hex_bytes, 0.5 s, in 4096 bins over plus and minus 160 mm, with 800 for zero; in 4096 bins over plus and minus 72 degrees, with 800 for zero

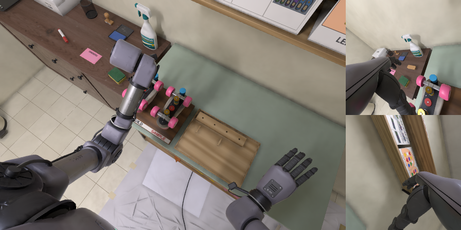R 369 570 44, 82 44 37, 18 -80 57, 96, tips 15 -12 123, 26 105 124, 5 106 125, -16 106 122, -40 102 103. L -152 577 427, 0 100 0, 33 0 -94, 96, tips 15 32 111, 28 -124 112, 5 -126 112, -18 -125 109, -44 -119 89. Base. Head 33 69. Camera 869, 0 93 36, 100 0 0

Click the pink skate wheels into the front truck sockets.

80080080080080080000080080080080080080080080080080080080080080080073B8367547FC7FA915000800800800800800800800800800800800800800800800800800800800800
